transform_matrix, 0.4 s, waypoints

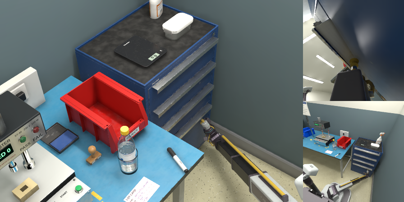R 817 -430 347, 52 19 83, 82 15 -55, 40. Camera -80 1001 2086, 48 -54 -69, -77 -64 -4
matrix: 0.231 0.820 0.523 0.817 -0.970 0.151 0.191 -0.430 0.078 -0.552 0.830 0.347; gripper: 0.040

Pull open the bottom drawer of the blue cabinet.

matrix: 0.230 0.820 0.524 0.814 -0.970 0.151 0.191 -0.430 0.078 -0.552 0.830 0.357
